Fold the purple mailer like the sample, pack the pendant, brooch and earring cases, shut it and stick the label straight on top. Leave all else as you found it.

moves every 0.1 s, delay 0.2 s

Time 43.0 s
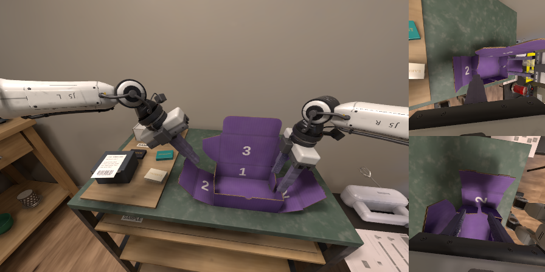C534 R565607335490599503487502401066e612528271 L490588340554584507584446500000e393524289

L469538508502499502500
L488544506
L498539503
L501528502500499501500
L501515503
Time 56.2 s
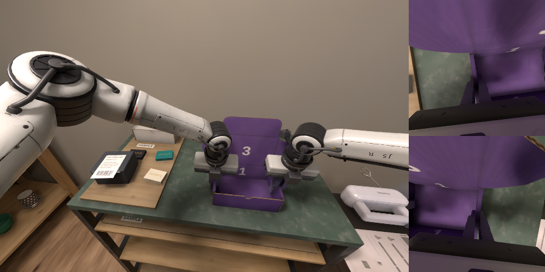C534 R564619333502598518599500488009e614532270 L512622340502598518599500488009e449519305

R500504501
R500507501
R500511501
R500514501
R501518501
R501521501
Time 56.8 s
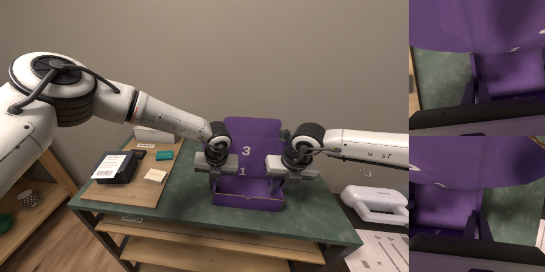C534 R564619333503598518599500488009e614532271 L512622340502598518599500488009e449520306

R501524500
R501526500
R501526499
R500523499
hold
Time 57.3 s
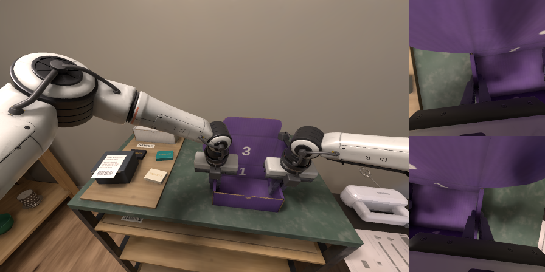C534 R565621334503598519599500488010e614533271 L512622340502598518599500488009e449520306

hold
R500511498 L500504499
R500504498498500501517 L500503500499500501517
R500502498
hold
hold
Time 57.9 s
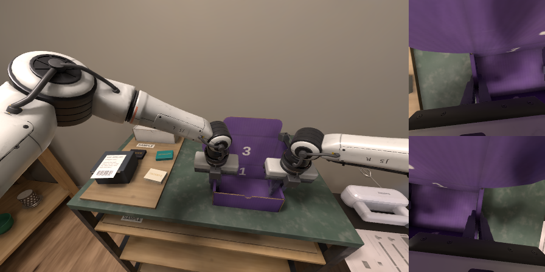C535 R564621333502598520599500488009e614533270 L512622340502598518599501488009e449519305

R500500501
R500500501499500500500
hold
hold
R500497500 L501497499
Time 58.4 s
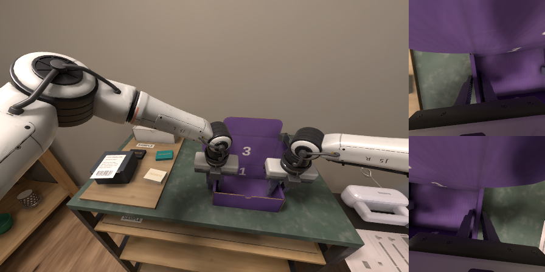C535 R564622333502598518599500488026e614533270 L512623339501598517599501488026e449520305

R500481500 L501480500
R500464500e501480495 L500463500
R501459500 L499457499
R502463500499500500500 L497462499499500500500
R508479499494500500500 L492479502494500500500
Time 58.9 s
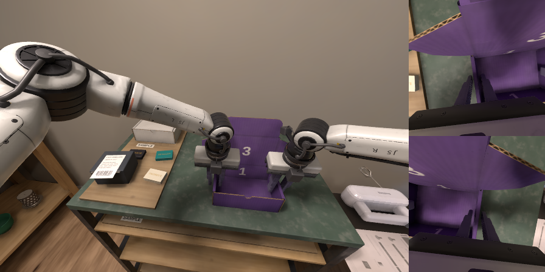C535 R565609333502598518599500488026e614527268 L512609339502598517599500488026e446513303

R512495499490500501500 L488496503489500501500
R508508500492500501500 L491509502492500501500
R503514500 L497514500
R501515499 L500514499e504504502
R501518499 L499518499e505505502
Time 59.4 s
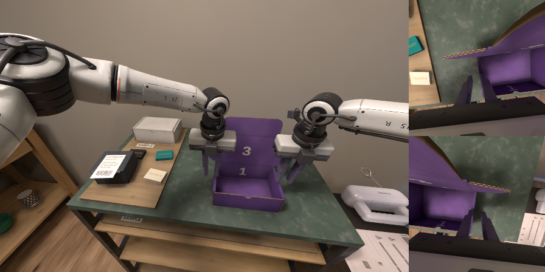C535 R568605332501600507599500488026e613526269 L509605340501600507599499488026e443515304

R502519499 L499519499
hold
hold
R502513499498500499504 L498513499
R502507499 L498507498
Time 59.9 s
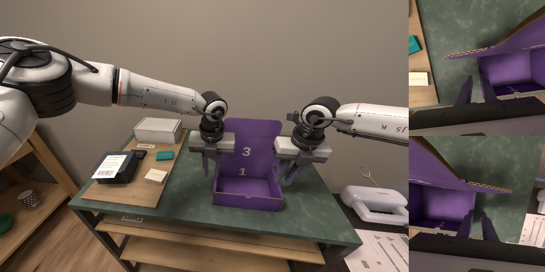C534 R568606334500600509599501488025e614527270 L509606341503600508599498488025e444515305

R503498499 L497499498
R504488499 L496489497
R504479500501504499500 L495481498
R506476500500509500500 L492479499
R509478500499521501500 L487484501
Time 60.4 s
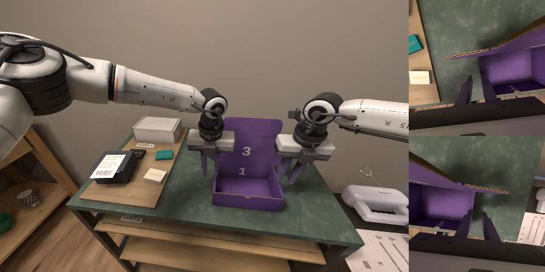C535 R569601332501600507599500487029e614524267 L507602339501600507599499488026e441512303

R512480501499532502500e501488495 L483489503
R514482500499537502500e501488495 L481493503
R515483500498538502500 L479495503500499500540
R516484500498538502500 L478498504500492500540
R517484500499537501500 L478500504500483500540e487494495
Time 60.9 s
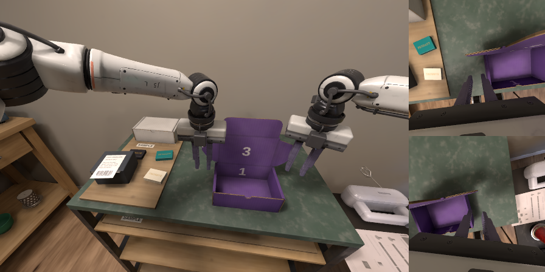C535 R575590332501600505580502440029e614519265 L499595340501600507599500488026e433509301

R517484500499537501500 L479499506501473498540e489492494
R516484500498537501500 L480499507502466497537e489492493
R515486500498535501500 L480500509502463497500e491493494
R513488501499531500500 L481500511502463497500e489499497
R511490500499524500500 L483499513502463497500e488505500
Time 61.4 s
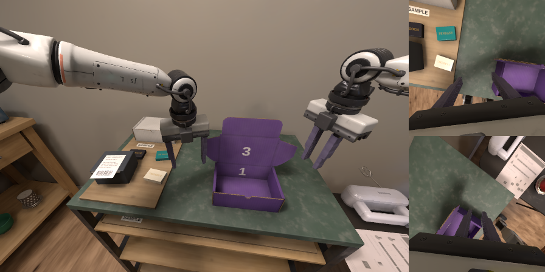C535 R584581332500600501521501402029e615515263 L487594343501600510594496533097e426505298

R507493500499516500500 L484500514502463496500
R504497500500508500500 L484501515502463496500e491507501
L486500516502463495500
L487500518502463495500
L488500519503463495500e495508502
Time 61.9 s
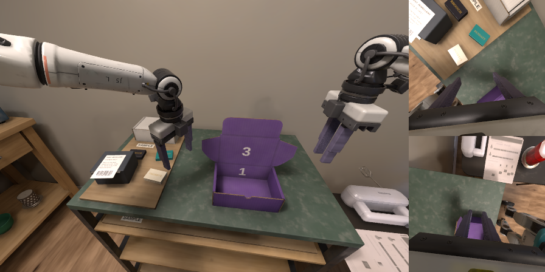C535 R588577332500600500487500401029e615514262 L478594351500599513549489586097e420508298

L488501518503463495500
L487501518502463494500
L487500518503463494500e496506501
L488500518503463494500e497507502
L488500518503463493500
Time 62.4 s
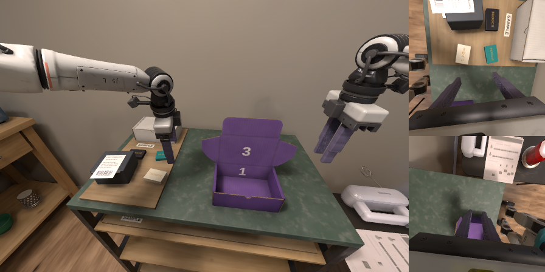C535 R588577332500600500488500401029e615514262 L471594361499599517479483596097e419512299

L487500518503464493500
L487500518503464493500
L488500518503464493500e498509503
L488500518503464492500
L487500517503464492500
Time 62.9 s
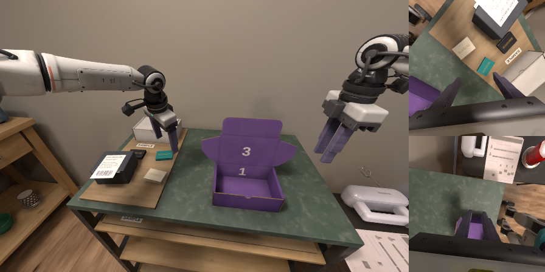C535 R588577332500600500488500401029e615514262 L464594371498598521420486558097e418515300

L489500516503467493500
L491500514503471493500
L492500512503477494500
L494500508502483496500
L497500504
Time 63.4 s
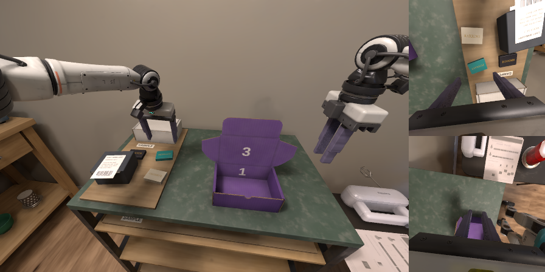C535 R588577332500600500488500401029e615514262 L458594380498597526400499496097e419517301

L500500501500498500500
hold
L500500500
hold
hold
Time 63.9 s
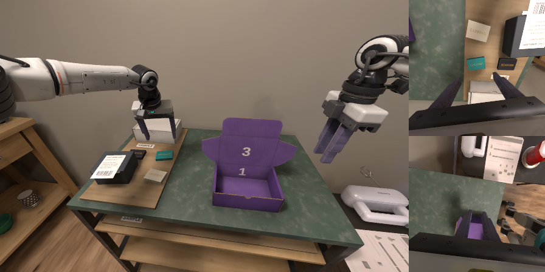C535 R588577332500600500488500401029e615514262 L457595381497597526401500489097e419517301

L500499499
L499498498
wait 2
R500499500
hold
L500502500
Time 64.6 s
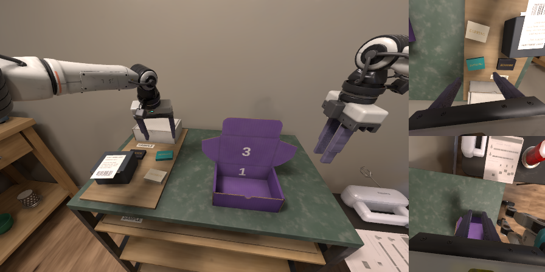C535 R588577332500600500488500401029e615514262 L457594381497597526401500489097e419517301

L500513499
L500527500e496518504
L499540500e496523505
L499546500e500521505
L500539500
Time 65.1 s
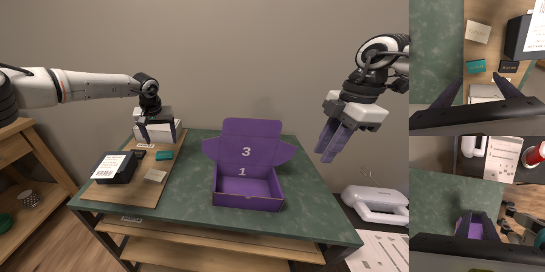C535 R588577332500600500488500401029e615514262 L456607380497597526401500489097e418523302

L500529499
L499518500
L500510500
L500504500
hold
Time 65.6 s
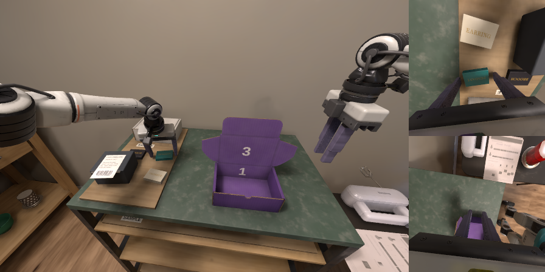C535 R588577332500600500488500401029e615514262 L456619380497597526401500489097e419529304

L500500500500500500472
hold
hold
hold
hold
hold
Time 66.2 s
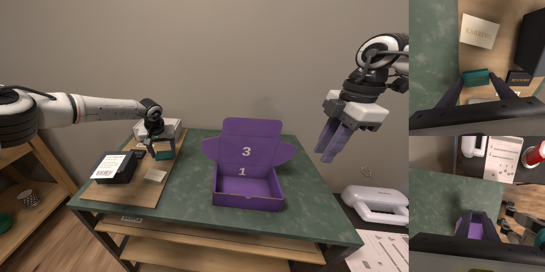C535 R588577332500600500488500401029e615514262 L456619380497597526401500489073e419529304

hold
L500500500500500500494
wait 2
L500486500
L501470500
L501455499500501500500
L503449495
L514455483500502500500
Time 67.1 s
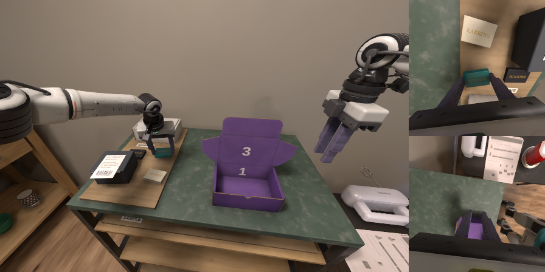C535 R588577332500600500488500401029e615514262 L457611380497597526401500489073e417524302

L527469470500504500500
L535485462499505500500e500479492
L538497458499505500500
R500501500 L539502456499505500500
L539502456499505500500
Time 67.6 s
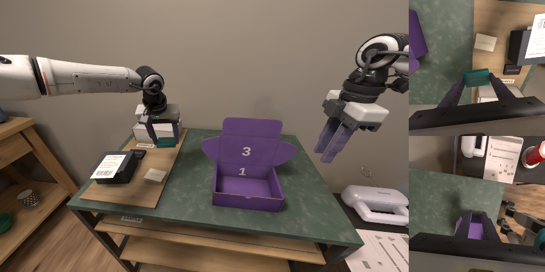C535 R588577332500600500488500401029e615514262 L469593366499596526400500496073e416512298

L540501458499504500500
L544502461499504499500
R500500500 L549502470500505499500e532492504
L553502479500505500500
L556502486500505500500
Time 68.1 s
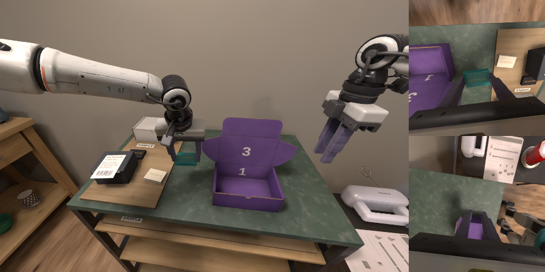C535 R588577332500600500488500401029e615514262 L492594344501597526400500504073e427507299

L557503490500505499500
L558503492500503499500
L557505493
L551517493
L541530494
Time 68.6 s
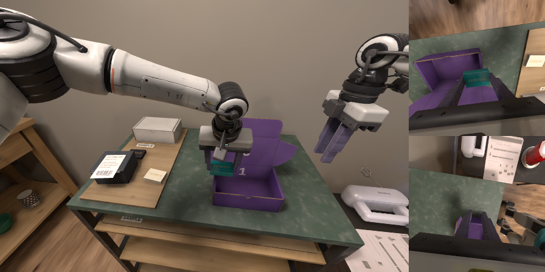C535 R588577332500600500488500401029e615514262 L523596337503597526401500511073e455510301

L524539498
L508543500
L500537501500501499500e506516503
L499527500
L499517500
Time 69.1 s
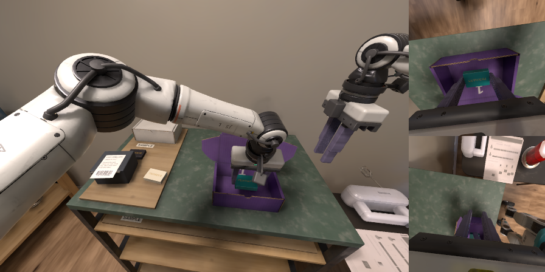C535 R588577332500600500488500401029e615514262 L538614335503597526401500512073e468522301

L500512500500500500516
hold
L500502500
hold
hold
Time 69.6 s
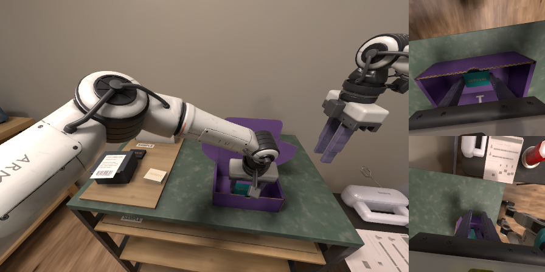C535 R588577332500600500488500401029e615514262 L538621335503597526401500512073e469525302

hold
hold
hold
L499485500
L497468499
L495453498
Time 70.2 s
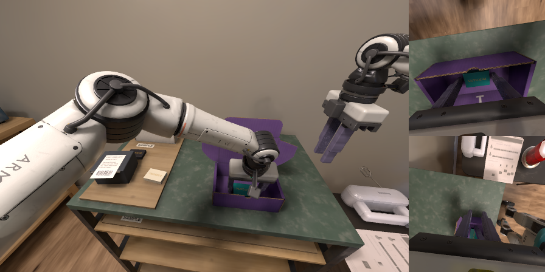C535 R588577332500600500488500401029e615514262 L538619335504597526401500512089e468524302

L490447499
L473455502
L456469506500500500508
L445484509
L440495510
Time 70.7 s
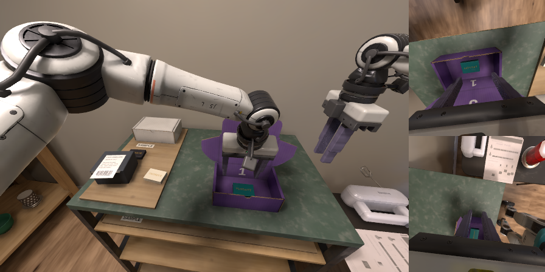C535 R588577332500600500488500401029e615514262 L526595336504596526401501512089e453509301

L438499510499499501500
L438500511e449496492
L439499514500498501500
L441499518
L444500524
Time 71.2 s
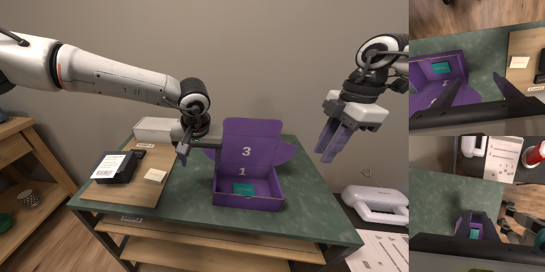C535 R588577332500600500488500401029e615514262 L489593343504596526401501511097e423506298

L445501530500499501500
L446501532
L447500532500499501500e477509492
L447500532500498500500e481508493
L447499533
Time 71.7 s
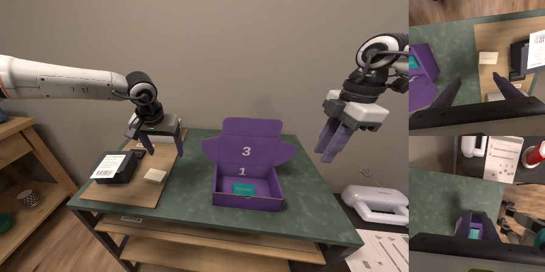C535 R588577332500600500488500401029e615514262 L459594359503597526400500509097e404513292

L446500532500499501500
L447500532500499501500
L452500530
L458500526501499501500
L467500520
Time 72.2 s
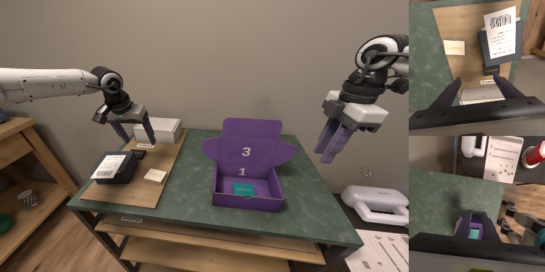C535 R588577332500600500488500401029e615514262 L433594375503597525400501507097e398520291

L477500514
L488500508
hold
L500499500500499500500
L500499500
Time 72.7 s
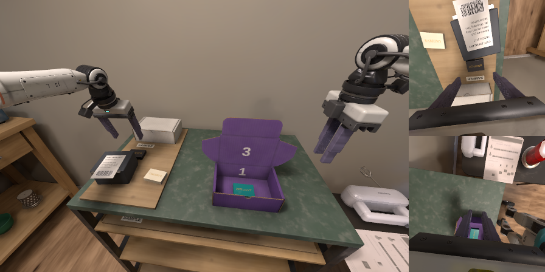C535 R588577332500600500488500401029e615514262 L422594381502597526400500507097e399523292

hold
L501503500
L501515501
L500529502
L500540502e502513504
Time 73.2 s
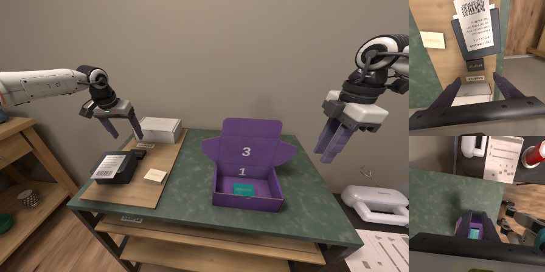C535 R588577332500600500488500401029e615514262 L423597382502597526400500506097e399524293

L501545502
L501539501
L500528501
L500516501
L500509500
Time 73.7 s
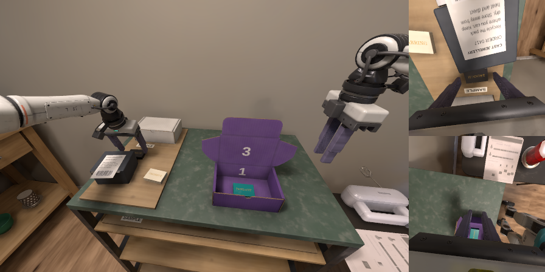C535 R588577332500600500488500401029e615514262 L423617382502597526400500506097e401531296

hold
L500501500
hold
L500500500500501500472
hold
L500500500500500500500
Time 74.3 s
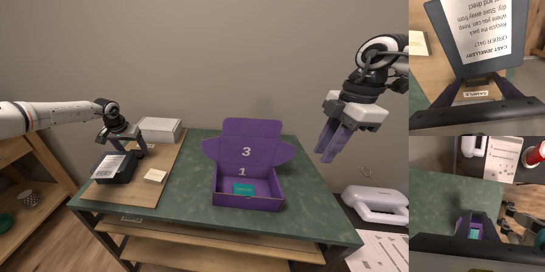C535 R588577332500600500488500401029e615514262 L423619383502597526400500506097e401533296

hold
hold
hold
hold
hold
hold
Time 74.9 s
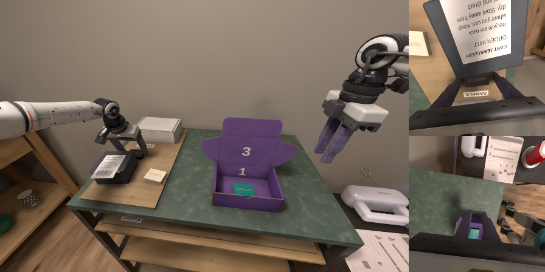C535 R588577332500600500488500401029e615514262 L423619383502597526400500506075e401533296

hold
L500500500500500500494
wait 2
L500485500
L500468499
L502452498
L507446495
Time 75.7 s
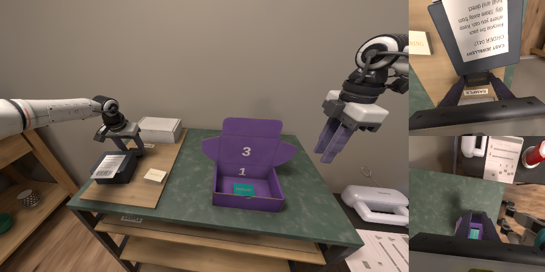C535 R588577332500600500488500401029e615514262 L423612382502597526400500507073e400530295

L524456486e500474493
L541473476500501500500
L550488470
L553497468499501500500
L554502468
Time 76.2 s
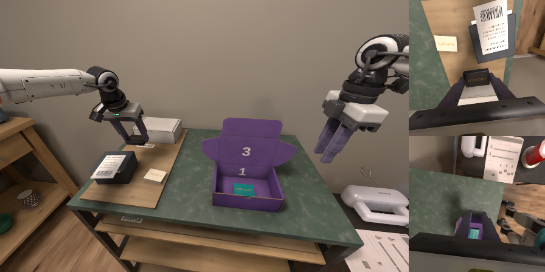C535 R588577332500600500488500401029e615514262 L439593373502596527400500507073e399518291

L554502468499502499500e515487504
L555501467
L554501467
L554501468500501500500
L554501468
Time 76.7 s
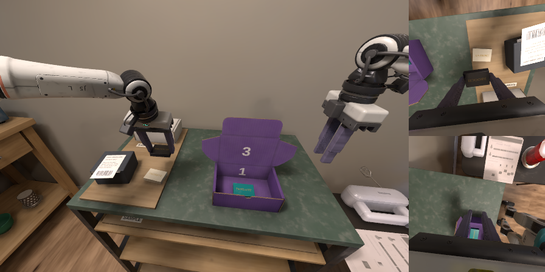C535 R588577332500600500488500401029e615514262 L469594355502597526400500509073e408511294

L555501471500501499500e536490509
L557501475499502499500e542492509
L560502482e548496510
L561503487
L562502490
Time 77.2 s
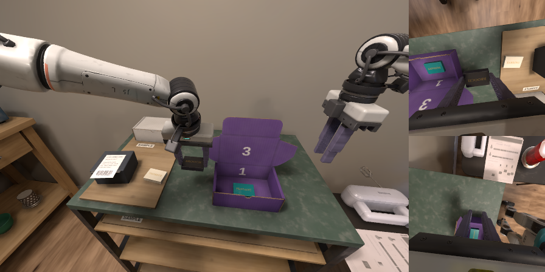C535 R588577332500600500488500401029e615514262 L500595341503597525401500511073e431506299

L562504491
L561508493501501499500
L556515493
L537529495
L518540498
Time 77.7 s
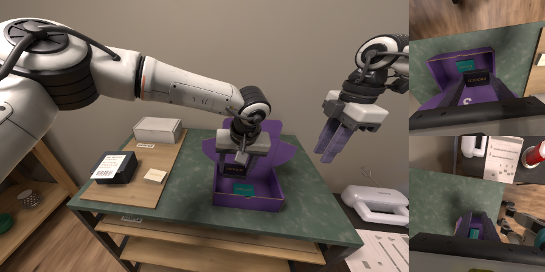C535 R588577332500600500488500401029e615514262 L535601335503597525401500512073e461513301

L505538501
L500528501
L499519500
L500512500500500500516
L500506500
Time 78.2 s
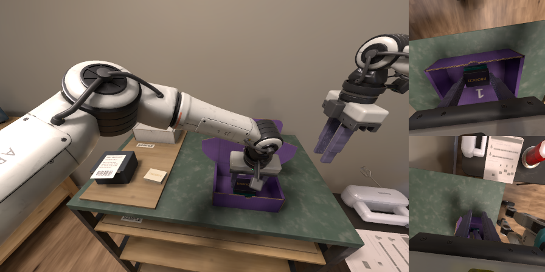C535 R588577332500600500488500401029e615514262 L538617335504597526401500512073e468523302

hold
hold
hold
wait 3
L499486500
L497470499
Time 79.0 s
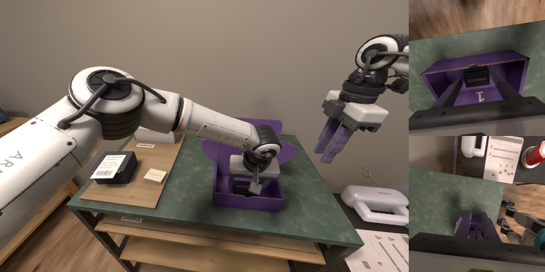C535 R588577332500600500488500401029e615514262 L538618335503597526401500512089e468524302

L492456499e488472495
L484451499500500500508
L467462503
L452479507500501501500
L443491509499502501500
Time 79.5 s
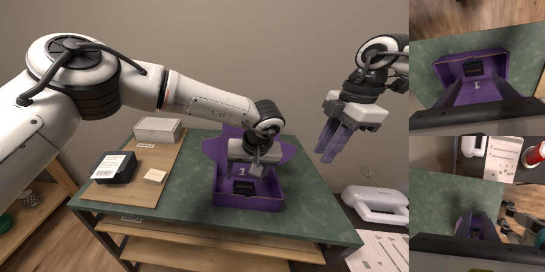C535 R588577332500600500488500401029e615514262 L532598335504596526401501512089e457510300

L441497510499503500500
L441499510500504500500
L441499510500504501500
L441500511499503501500e449501488
L442500512499503501500
